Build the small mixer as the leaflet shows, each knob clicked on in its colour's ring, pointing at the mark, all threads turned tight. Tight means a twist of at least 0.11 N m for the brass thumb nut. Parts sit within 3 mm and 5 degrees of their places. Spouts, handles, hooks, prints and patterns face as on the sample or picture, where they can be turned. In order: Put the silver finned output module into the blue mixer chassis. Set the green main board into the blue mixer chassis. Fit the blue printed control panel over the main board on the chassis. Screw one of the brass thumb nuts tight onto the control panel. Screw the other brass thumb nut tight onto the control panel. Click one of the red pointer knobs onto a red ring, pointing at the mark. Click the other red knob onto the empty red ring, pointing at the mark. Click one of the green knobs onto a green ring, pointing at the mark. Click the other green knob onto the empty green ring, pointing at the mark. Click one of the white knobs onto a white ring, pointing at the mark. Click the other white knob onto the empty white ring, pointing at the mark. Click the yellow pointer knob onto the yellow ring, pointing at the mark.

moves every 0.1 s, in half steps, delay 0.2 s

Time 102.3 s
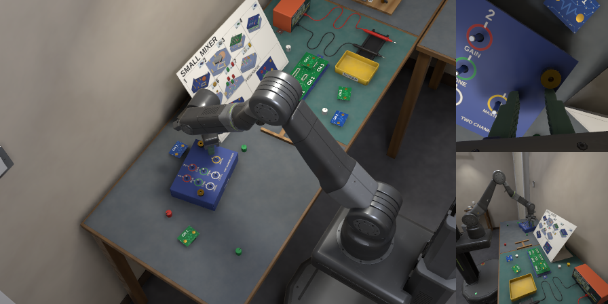C557 R466897510499600500465500594029e516774465

R498498497501384502500
R496498498501384502500
R499498498501384502500
R497498500501384502500
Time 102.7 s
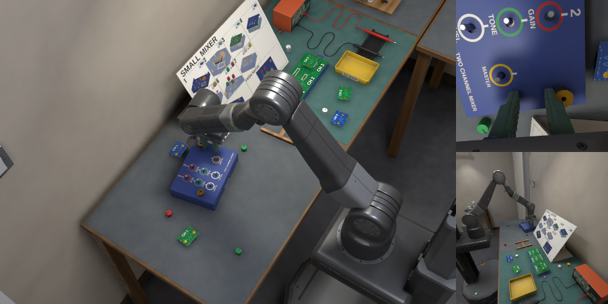C557 R466897511499600500406499533028e516775465

R496498498501384502500
R500500497500384500500
R502498499500384500500
R502498499501384502500
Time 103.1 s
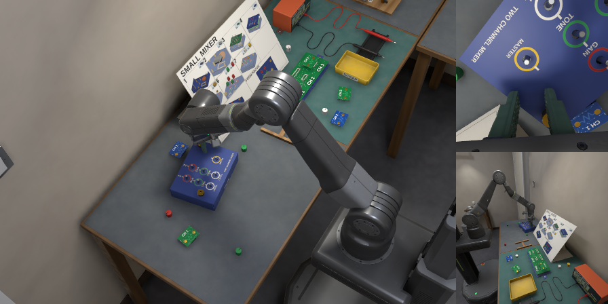C557 R466897510499600500414499448029e516775465

R502498499501384502500
R502498499500384500500
R503500500500384500500
R503500500501384502500
